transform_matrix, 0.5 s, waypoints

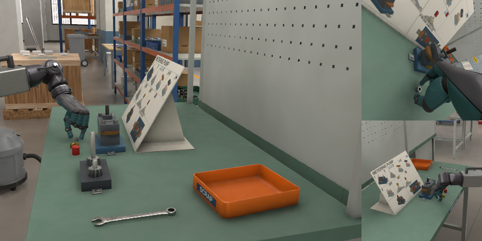R 535 386 21, -8 -24 -97, 94 -34 1, 8, tips 14 29 121, 15 69 123, 7 34 75, -8 29 69, -17 30 60. Base. Camera 848 -760 388, 3 96 -26, 100 -2 3
matrix: 0.332 0.940 -0.081 0.535 0.909 -0.341 -0.239 0.386 -0.252 0.006 -0.968 0.021; gripper: 0.008; thumb: 0.014 0.029 0.121; index: 0.015 0.069 0.123; middle: 0.007 0.034 0.075; ring: -0.008 0.029 0.069; little: -0.017 0.030 0.060
base: 0.000 0.000 0.000

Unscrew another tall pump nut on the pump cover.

matrix: 0.443 0.894 -0.066 0.547 0.883 -0.448 -0.138 0.377 -0.153 0.003 -0.988 0.135; gripper: 0.009; thumb: 0.015 0.028 0.122; index: 0.015 0.067 0.123; middle: 0.006 0.036 0.085; ring: -0.009 0.032 0.078; little: -0.018 0.032 0.070
